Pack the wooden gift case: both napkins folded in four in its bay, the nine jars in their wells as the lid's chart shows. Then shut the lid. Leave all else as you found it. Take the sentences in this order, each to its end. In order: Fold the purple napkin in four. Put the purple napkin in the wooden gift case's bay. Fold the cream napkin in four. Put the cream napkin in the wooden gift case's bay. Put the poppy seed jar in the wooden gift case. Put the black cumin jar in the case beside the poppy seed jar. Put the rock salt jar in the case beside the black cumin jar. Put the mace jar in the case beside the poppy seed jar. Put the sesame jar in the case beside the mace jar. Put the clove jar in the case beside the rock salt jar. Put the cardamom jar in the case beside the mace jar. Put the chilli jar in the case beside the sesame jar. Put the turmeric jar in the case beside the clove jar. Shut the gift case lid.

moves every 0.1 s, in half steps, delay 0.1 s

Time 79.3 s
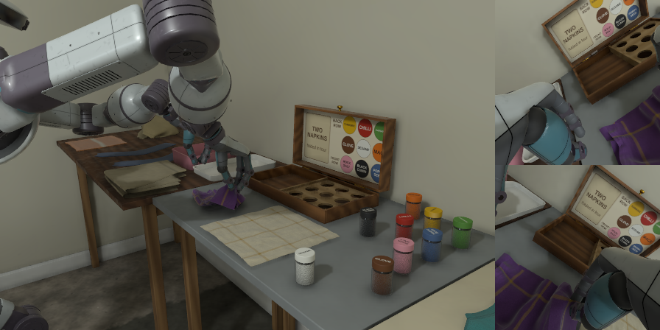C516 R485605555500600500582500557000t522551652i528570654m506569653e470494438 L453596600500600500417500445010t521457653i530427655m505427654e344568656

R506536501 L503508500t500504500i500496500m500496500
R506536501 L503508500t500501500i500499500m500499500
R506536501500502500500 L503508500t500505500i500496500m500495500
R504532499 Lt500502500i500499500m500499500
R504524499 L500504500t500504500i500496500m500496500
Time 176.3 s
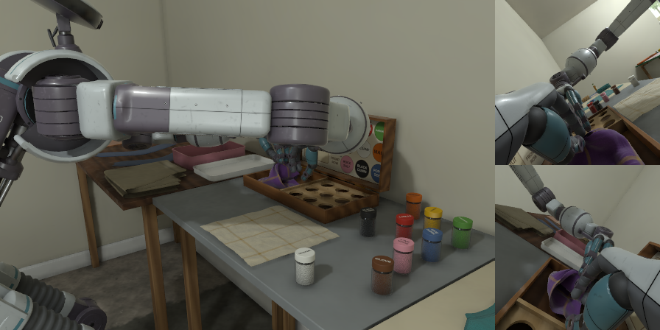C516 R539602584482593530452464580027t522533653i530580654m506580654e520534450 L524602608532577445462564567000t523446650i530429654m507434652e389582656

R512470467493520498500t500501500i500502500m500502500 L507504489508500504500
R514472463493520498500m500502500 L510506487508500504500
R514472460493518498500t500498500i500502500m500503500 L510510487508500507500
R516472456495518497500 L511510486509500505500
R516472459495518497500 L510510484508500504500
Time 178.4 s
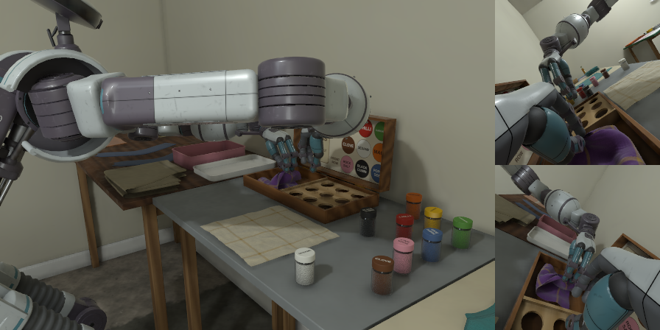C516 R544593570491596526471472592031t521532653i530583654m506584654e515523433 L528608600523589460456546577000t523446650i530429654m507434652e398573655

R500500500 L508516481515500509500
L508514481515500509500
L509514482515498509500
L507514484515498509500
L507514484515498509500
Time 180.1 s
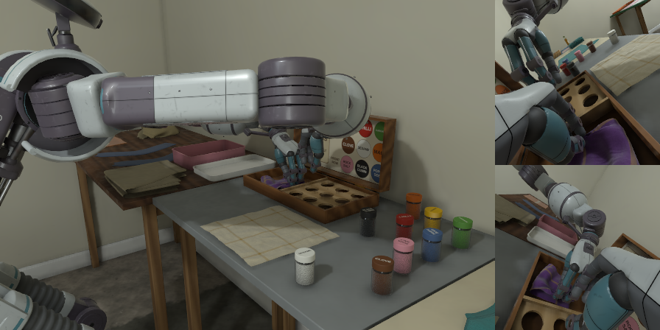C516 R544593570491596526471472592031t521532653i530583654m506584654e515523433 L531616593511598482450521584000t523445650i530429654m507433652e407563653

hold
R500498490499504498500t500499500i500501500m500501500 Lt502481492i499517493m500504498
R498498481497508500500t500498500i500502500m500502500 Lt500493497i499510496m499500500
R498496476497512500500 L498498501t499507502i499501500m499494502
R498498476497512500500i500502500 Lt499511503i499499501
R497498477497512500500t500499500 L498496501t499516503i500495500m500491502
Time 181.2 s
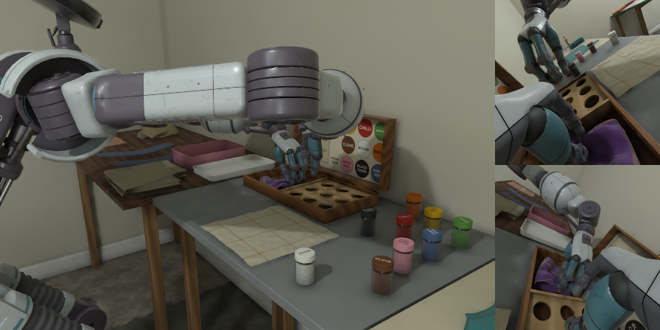C516 R543592560496597523487476596038t521529653i530587654m506587654e510518421 L531613593511598482450521584016t521460653i530424655m505424655e407562654

R500498477497512500500 L498476501501496502500t500503500i500497500m500497500
R500496477497512500500i500502500m500501500 L498472501504492502500t500501500m500499500
R497496477496510498500 L496466501504490502500t500504500i500496500m500497500
R498498476496510498500t500499500m500501500 L494466502501488502500t500502500i500499500m500499500e488468517
R498498476496512501500i500501500 L493468503501488502500t500503500i500498500m500498500
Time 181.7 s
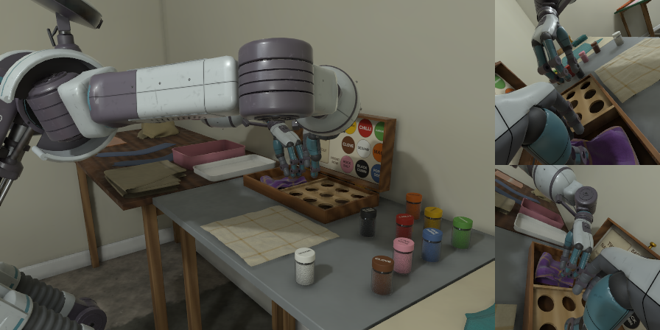C516 R543591554498598521497479598041t521527653i530589654m505589654e507516417 L530607594510598484446519582022t521463653i530420655m505420655e406558656

R500498477496512501500t500498500i500501500m500502500 L493470503501488502500
R498498478497512500500 L491470505503484503500t500502500i500498500m500497500
R500498477497512500500t500498500i500502500m500502500 L489472506503478503500m500498500
R498496476497512500500 L485470504503474503500t500502500i500497500m500498500
R497498477496512501500t500498500 L483472504503474503500i500498500
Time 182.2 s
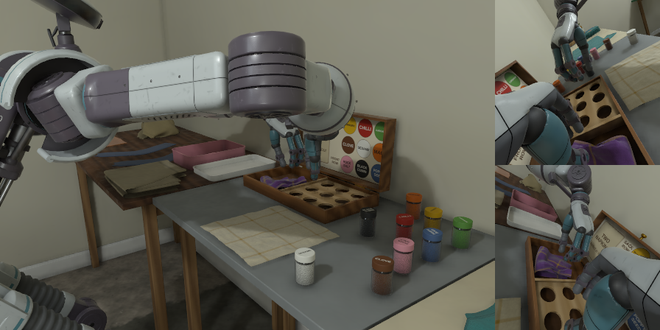C516 R543591548500598518507482598045t521526653i530591654m505591654e503514411 L528599595510599488434516573028t521466653i530418655m505417655e402549660

R498496478496512498500 L483472504504474502500t500503500i500497500m500498500e479448519
R500498477496512498500t501498500i500501500m500501500 L482474507504474505500t501502500i500499500
R498498476497512500500 L479474506504474505500t501503500i500498500m500497500
R498498478496510501500 L479476506503476503500
R499500486497506500500 L485484504501486502500
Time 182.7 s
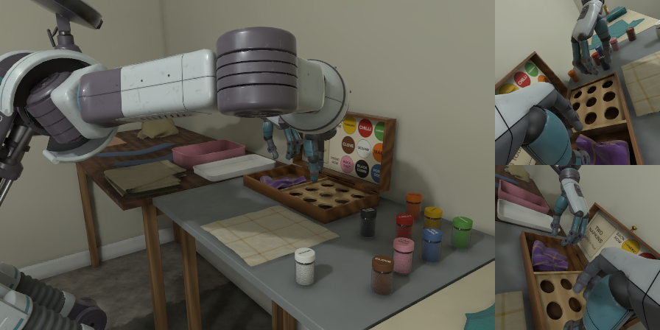C516 R543590542503599515518485597049t521523653i530592654m505592654e499513405 L523592597509599493418511555035t521470653i530415655m505414655e396537665

hold
hold
L502502499500500500500
hold
hold
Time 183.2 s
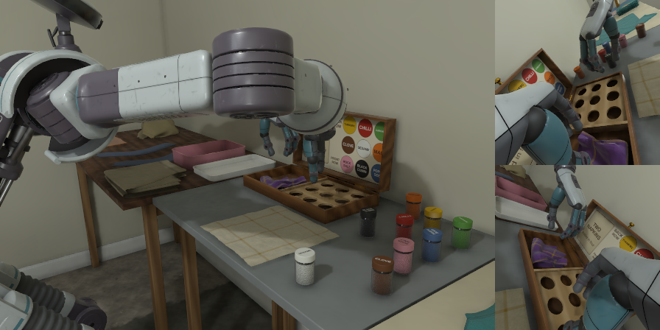C516 R543590540503599514521486597049t522523653i530593654m505593654e498513404 L521590597509599495414511550037t522471653i530414655m505413655e394535666

hold
hold
L501500502
hold
hold
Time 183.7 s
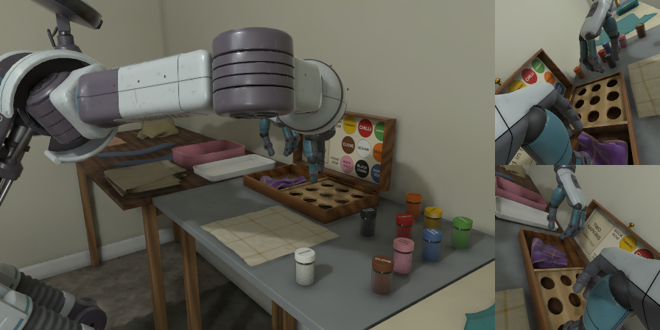C516 R543590540503599514521486597049t522523653i530593654m505593654e498513404 L521590597509599495414511550037t522471653i530414655m505413655e394535666

hold
L510510515504498505500
L521522529506498511500
L526526535506498513500
L526528533507498512500e530496483
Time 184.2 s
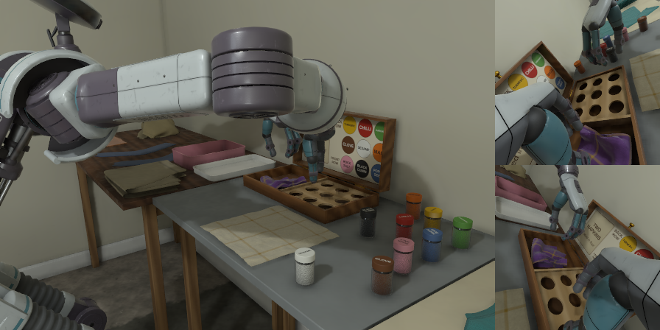C516 R542590540503599514521486597049t522523653i530593654m505593654e498513404 L524593602504600497413505549037t522471653i530413655m505413655e396535665

L524526532506496511500e530492483
L520526528506496511500
L519526526507496512500
R500502500 L519528521509498511500
L520528515509498511500
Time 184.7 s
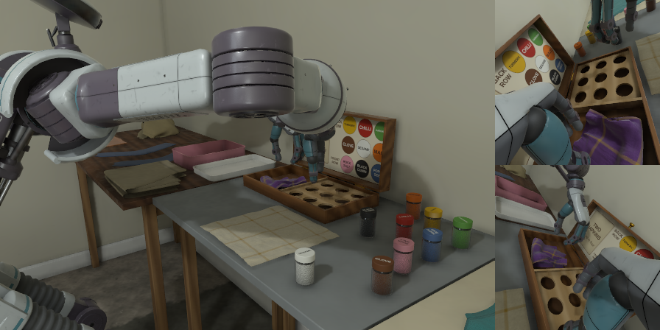C516 R542590540503599514521486597049t522523653i530593654m505593654e498512404 L530601610493600503412492547037t522471653i530413655m505413655e406534659

L517530512506498511500
L516530510505498509500
L513532510505498506500
L512532508504498505500
L511532507504498505500
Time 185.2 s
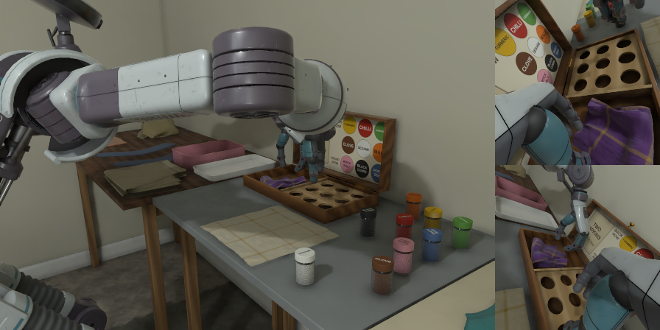C516 R543590540503599514521486597049t522523653i530593654m505593654e498512404 L533608613485599507412484545037t522471653i530413655m505413655e412536655

L509528505504498505500e521502485
L507524505504498505500
L504520502
L502518499
L500512500
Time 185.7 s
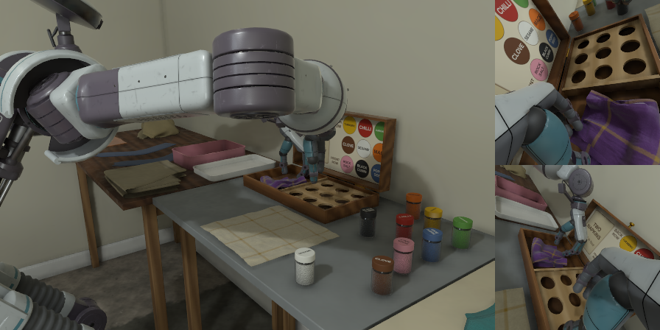C516 R543590540503599514521486597049t522523653i530593654m505593654e498513404 L535615614481598509412479543037t522471653i530413655m505413655e416538652

L498508501
hold
L500502500
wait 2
L500502500
L500504500
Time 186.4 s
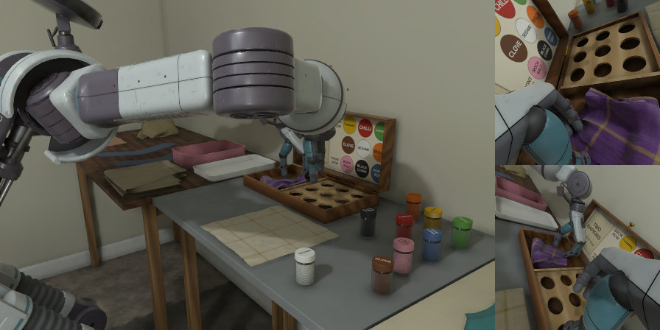C516 R543590540503599514521486597049t522523653i530593654m505593654e498513404 L535616614482598509412479543037t522471653i530413655m505413655e416539652

L500506500
hold
L499502498
hold
hold
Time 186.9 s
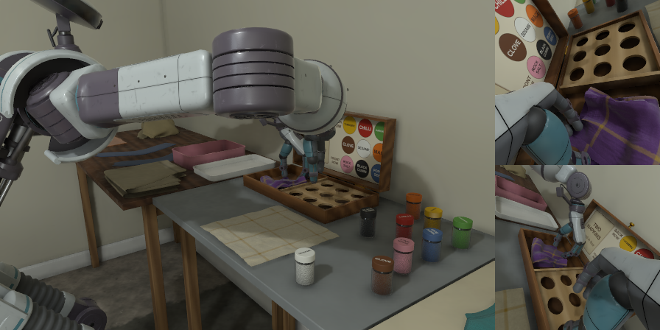C516 R543590540503599514521486597049t522523653i530593654m505593654e498513404 L534617614482598509412480543037t522471653i530414654m505413655e415540652

Li500499500
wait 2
L500504500
hold
L500506500
hold
L498506501
L497506503i500498501
L494506505
L491506508
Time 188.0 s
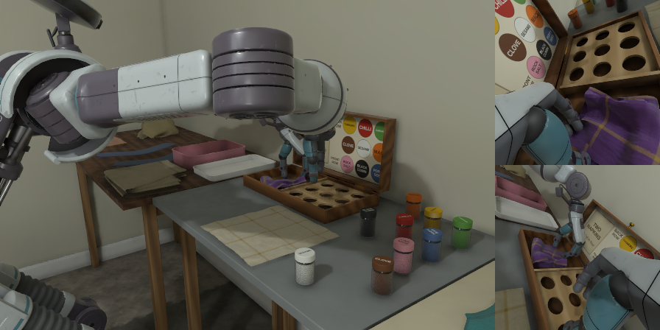C516 R542590540503599514521486597049t522523653i530593654m505593654e498513404 L534617614482598509412480543037t522471653i530413654m505413655e415540652

L488508510
L486508511
L484508513i501499500
L483508514
hold
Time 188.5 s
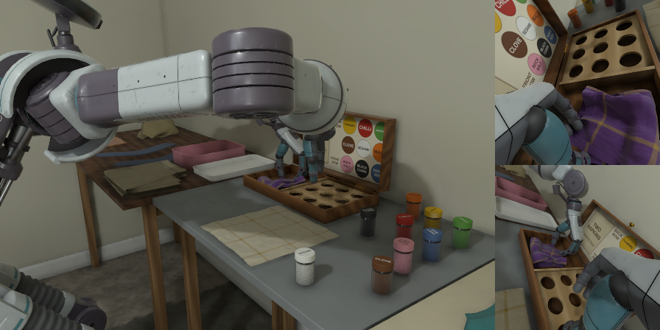C516 R542590540503599514521486597049t522523653i530593654m505593654e498513404 L531617616482598509412480543038t522471653i530412655m505413655e411541655

L494506505i500500501
hold
L498508501
hold
L497510503497500497500i499500500e494500505
L495512504495500491500
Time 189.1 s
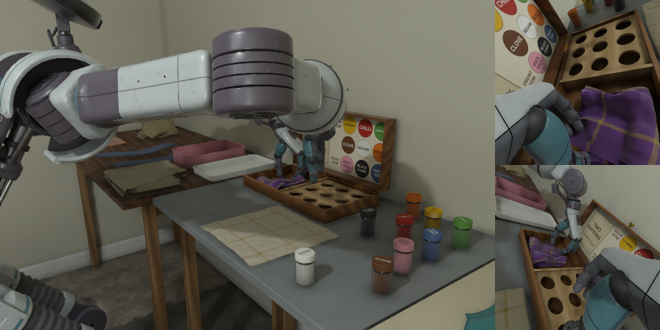C516 R542590540503599514521486597049t522523653i530593654m505593654e498513404 L530617617482598509412480543037t522471653i530413655m505413655e411541655

L494512505494500487500
L494512505493500485500i500499500
L494512505493500485500
L494512505493500485500i500498500
L495512504493500485500
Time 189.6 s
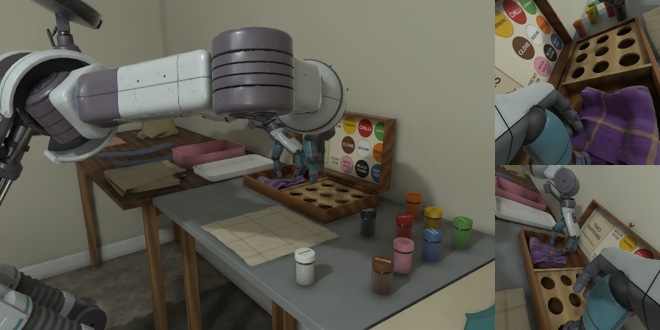C516 R542590540503599514521486597049t522523653i530593654m505593654e498513404 L530618617496600502410495544037t522471653i530414655m505413655e402545661

L495512504494500487500i500498500
L497510503497500493500
L500512503497500497500t500499501i500502500m500502500
Lt500499500
Lt500491499i500507499m501504499
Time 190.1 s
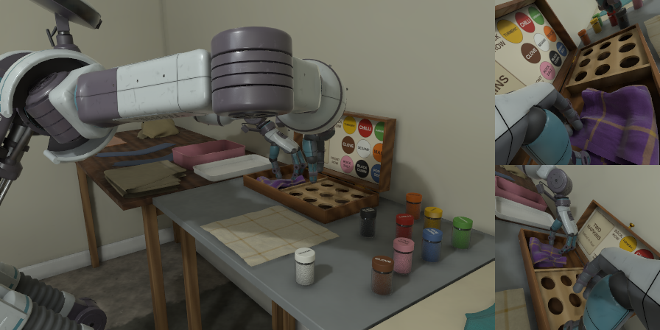C516 R542590540503599514521486597049t522523653i530593654m505593654e498513404 L529618618504600498410504544036t522470653i530413655m505414655e398548663

Lt501482496i500512497m501506498
L502512499t502476493i500515495m500508497
Lt502481495i500512497m500507498
Lm500505499
L499502498499500498500t500496500i500504500m500504500
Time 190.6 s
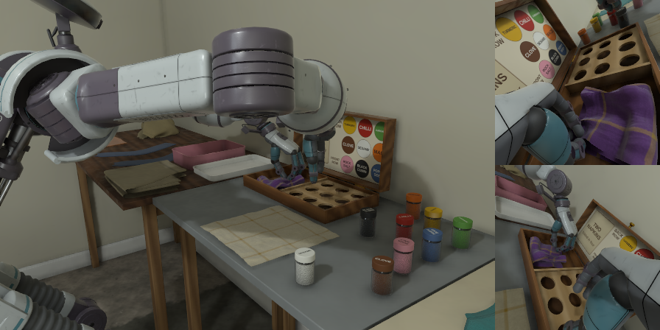C516 R543590540503599514521486597049t522523653i530593654m505593654e498513404 L530620618504600498410504544002t523448648i530429651m506423652e398548663

Li500503500m500503500
L498502501499500498500t499500501m500503501
Lt500501501i500502500
L500504500t500502502i500501501
Lt500503502
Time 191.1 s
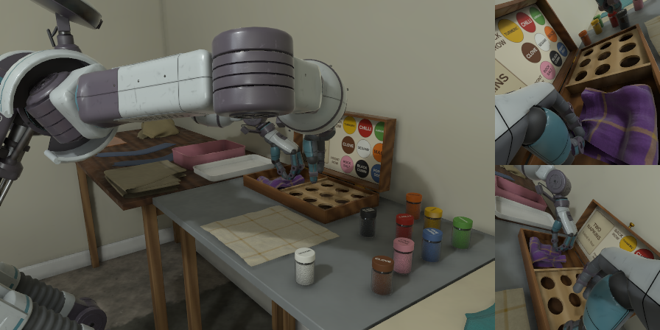C516 R542590540503599514521486597049t522523653i530593654m505593654e498513404 L529619618505600497410506544000t523447649i530431652m506428653e397549663

Lm500501500
L500506500500500500500t499503501
Lt499505502i500499501m500500501
Lt499506502i500498501
L498506501t499507502
Li500498501
Lt499507502i500498501
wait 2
L500506500t499506502i500498500m500499501
L500502500t499507502m500498501
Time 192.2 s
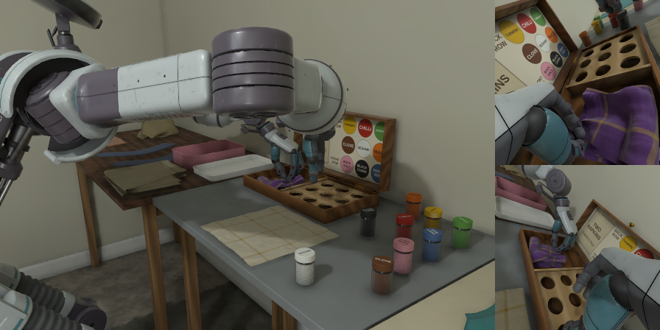C516 R542590540503599514521486597049t522523653i530593654m505593654e498513404 L530619617505600497410506544003t522451651i530429654m506428654e397549663

L498498501t500509502i500495500m500496500
L498492501501500502500t500509502i500495501m500496500
L497482500t500507501
L499472498i500499500e498480504
Re501492504 L497464500i500499500m500499500e497476505
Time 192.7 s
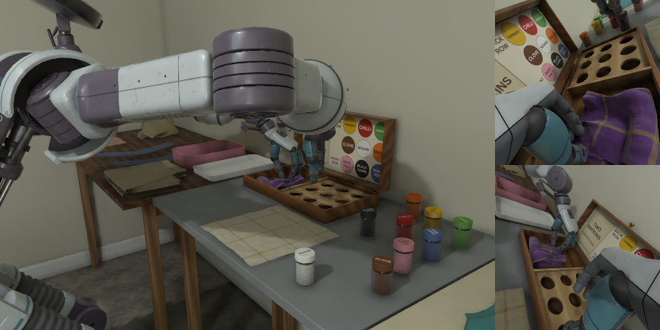C516 R543590540503599514521486597049t522523653i530593654m505593654e498513404 L529616617504600498410505544017t521461653i530423655m506424654e397547663

L496462501e497476505
L493462501
L490466500500498500500
L484468500
L480470501500496500500
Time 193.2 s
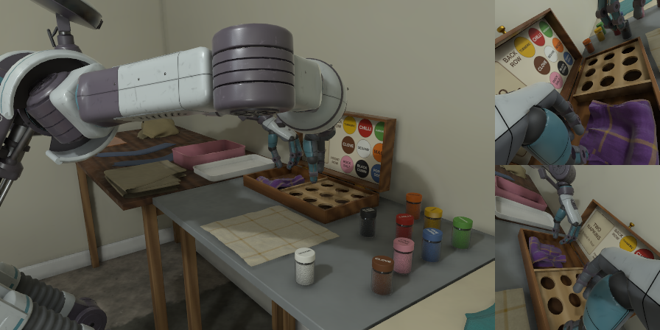C516 R543590540503599514521486597049t522523653i530593654m505593654e498512404 L527606618505600498410505543019t521462653i530423655m506423654e395541666

L478470502
L474470503500496500500
L480480501
hold
L500500500
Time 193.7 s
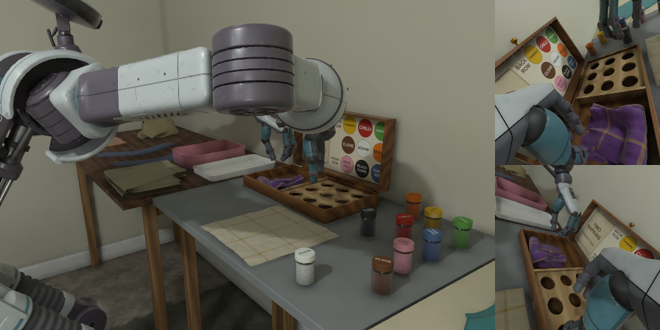C516 R542590540503599514521486597049t522523653i530593654m505593654e498512404 L522600618505600498409505541019t521462653i530422655m506423654e390538668

hold
R500500500 Li500499500m500499500
R494500487498506501500 L493496485500496500500t500502500i500498500m500498500e498486501
R488500469497514503500i500501500m500501500 L485488466500488500500t500501500i500499500m500499500
R482500455496518501500 L481482448500484500500t500503500i500497500m500497500
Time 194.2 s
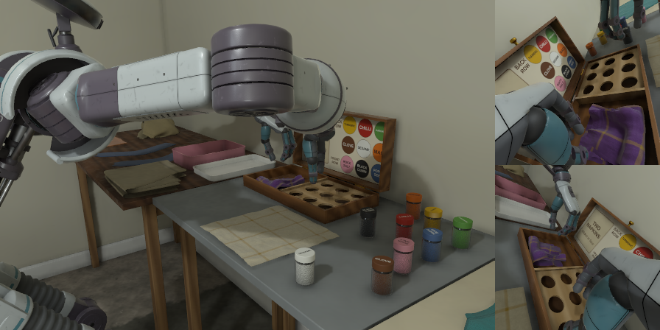C516 R542591538503599513524487596049t522523653i530593654m505593654e498512404 L521600616505600498408505539021t521463653i530421655m506421654e390537668

R481500454497518500500 L480482444501484502500t500501500i500499500m500499500
R480504457496518501500 L481488441500484503500t500504500i500496500m500496500
R482506458496520501500t500499500 L482490443500482503500t500501500i500499500m500499500
R482506458496520501500 L481492441500482500500t500504500i500497500m500496500e515484493
R480504460497518503500 L479492440500484500500t500501500i500499500m500499500
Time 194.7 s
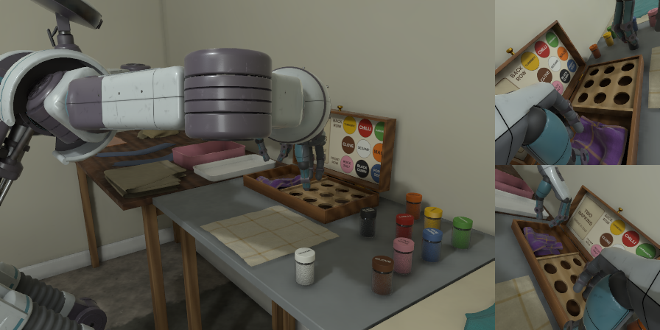C516 R537591526504599509540490591050t522523653i530593654m505594654e490518392 L516596601504600499403504524027t521466653i530418655m506418654e391532668

R480506460497518503500 L480496437500484503500t500504500i500496500m500496500
R480508462496518501500 L481498435500484503500t500501500i500499500m500499500
R480510462496518501500 L480502431501482502500t500504500i500497500m500497500
R480508462497516503500 L478504425501480502500t500501500i500499500m500499500e538500480
R477512462497514503500 L476506416500480503500t500504500i500496500m500496500e549500471
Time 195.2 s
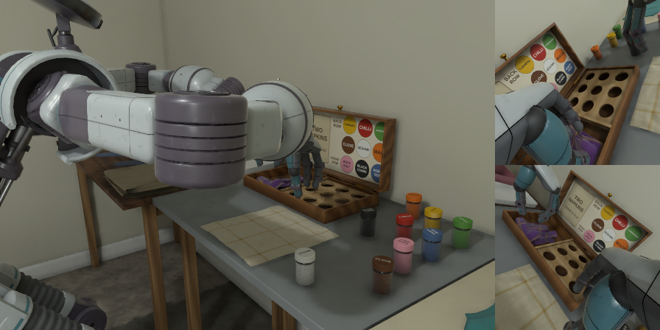C516 R531593515503600506556493582051t521522653i530593654m505594654e479532381 L510596582503600500400503506036t521470653i530414655m506414654e399531664

R474514459497514503500 L477508411500480503500t501500500i500499500m500499500e556506465
R474518459497514503500 L476514406500480503500t501504500i500497500m500497500e563510460
R476520460497514503500 L475518402500480503500t500501500i500499500m500499500e569516452
R475520463497514503500 L476516404501480502500t500504500i500496500m500496500e569514449
R475522463497514503500 L477520408501480502500t500501500i500499500m500499500e570514443
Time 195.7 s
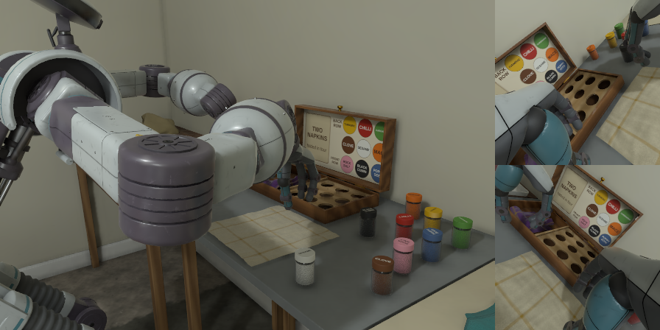C516 R525597505502600503566496575051t521522653i530593654m505594654e470543375 L504598560502600500401502489041t521473653i530411655m506411654e411533656

R478524466497514503500 L478520415501480502500t500504500i500497500m500497500e567516440
R480524470497514503500e470522485 L480522421500480503500t500501500i500500499m500499500e564520436
R484524477497514503500e478512489 L483522434500480503500t500504500i500497500m500497500e554520443
R486524483497514503500 L484522449500480503500i500497500e545520448
R488524489498510501500 L487522462501484502500m500498500e534520460
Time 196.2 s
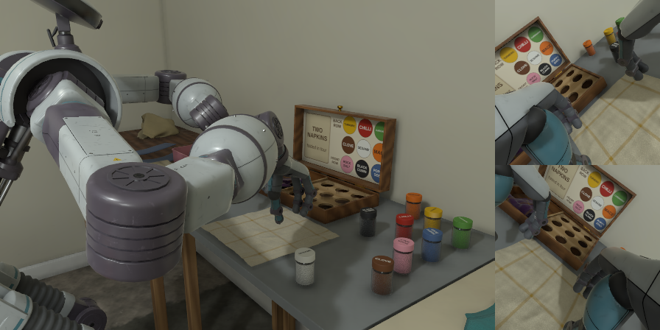C516 R520604497500600501576500565051t521522653i530593654m505594654e461551371 L499604539500600500405500469050t521477653i530407655m506407655e430539638

R491522492 L489524470500490500500e523518471
R492524493500502500500 L491526476500494500500
R492526493 L491526479500496500500
R493528495497502500500 L491528482500496500500
R495528494500504500500 L493532485500496500500
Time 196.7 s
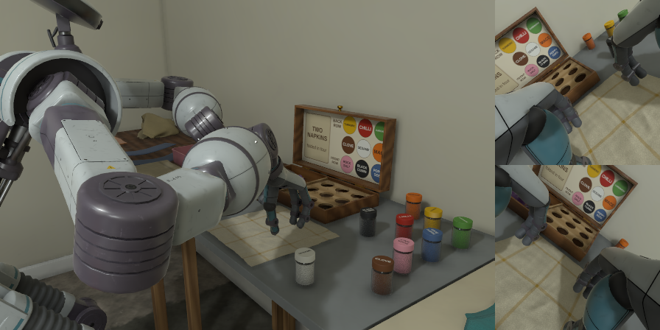C516 R518610495500600500577500563051t521522653i530593654m505594655e458554370 L496610533500600500407500463052t521478653i530406655m506406655e434543633

R497528497500504500500 L497534490500496500500
R497530497 L497534493501496502500
R499520498 L496524495e504508492
R499510498 L499510498500498500500
L500500500
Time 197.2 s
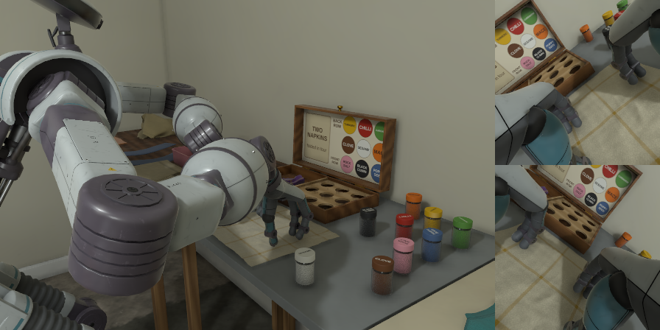C516 R517617494500600500579500562051t521522653i530593654m505594654e457554369 L495618531500600500408500460052t521478653i530406655m506406655e436549629

hold
hold
R501504502 L500502500
R501508502 L500508500
R500510500 L500512500
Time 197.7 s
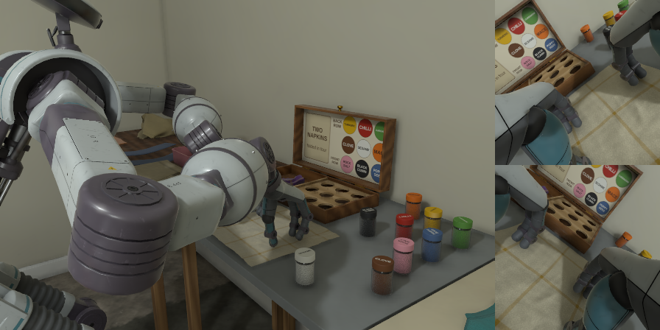C516 R517618494500600500579500562051t521522653i530593654m505594654e457554369 L495618531500600500409500460052t521478653i530406655m506406655e436549629

R500512500 L500512500
R500512500 L502512499
R500510500 L502512499
R500510500 L500510500
Ri500501500m501501500
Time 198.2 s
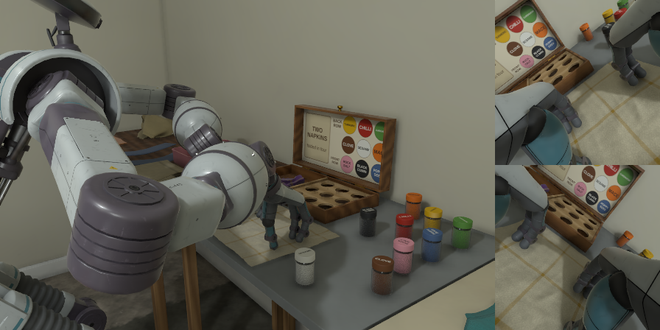C516 R517619494500600500579500562050t521522653i530593654m505593654e457554370 L495620531500600500409500459051t521478653i530406654m506406654e436551629

hold
Ri500501501
Lt500500501
Rt500502500i500500501 Lt500499500
Rt500507500i500497500m500498500 Lt501494500i500504500m500502500
Rt501511499i500494499m500496500 Lt501489498i500507499m500504499
Rt501512499i500493499m500495500 Lt501486498i500509499m500505499
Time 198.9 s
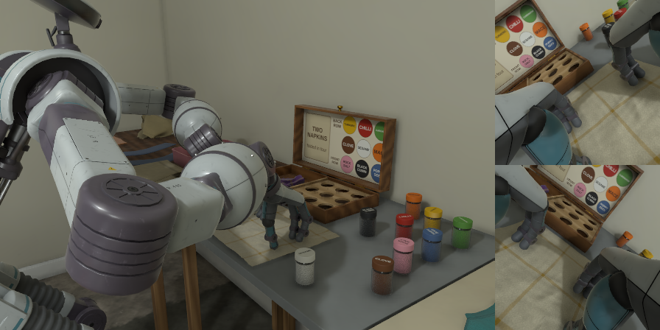C516 R517619495501600501579499562047t521525653i530592655m506593654e457554369 L495620531500600500409500460049t521477653i530407654m506407654e436551629

Rt501512498i500491498m500495499 Lt501482497i500511498m500506499
Ri500494499 Lt501489498
Rt500502500i500497500 Lt500496500i500505500m500504500
Rt500499501i500500501m499499501 Lt500502501i500501501
Rt499497501i500501501 Lt499505502i500498501m500500501
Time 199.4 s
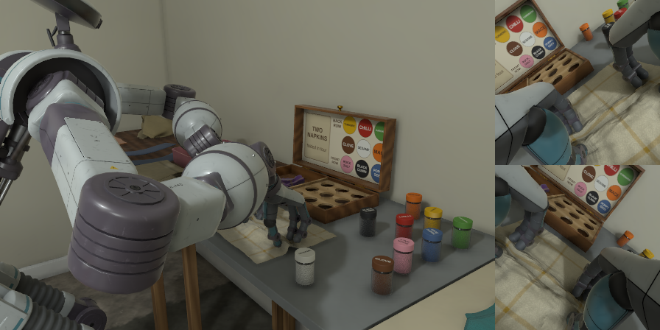C516 R517619495500600500579500562028t522536652i530584653m506587653e458554370 L495620531501600500409501460023t522460651i530418653m506415653e436551629

Rt500499500i500499500m500498500 Lt499508502i500497501m500499501
Rt500498500m500498500 Lt499509502i500496501
Rt500501500i500498500m500497500 Lt499507502i500499501m500501501
Rt500505500i500496500m500497500 Li500497501m500499501
Rt500507499i500495499 Lt500499500i500500501m500500501
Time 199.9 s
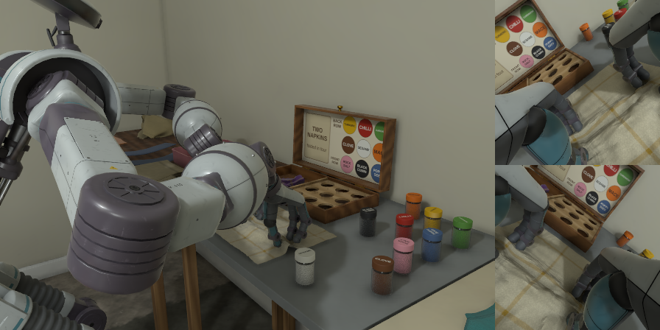C516 R517619495500600501579499562027t522536652i530583654m506584654e458554370 L495620531500600500409500460029t522465653i530416654m506415654e436551629

Rt500505499i500495499m500498499 Lt500497500i500502500m500501500
Rt500504499i500495499m500497499 Lt500495499i500503499m500502499
Rt500502500m500498500 Lt501491498i500506499m500503499
Rt500501500
Rt500499501i500498501 Lt500495499i500503500
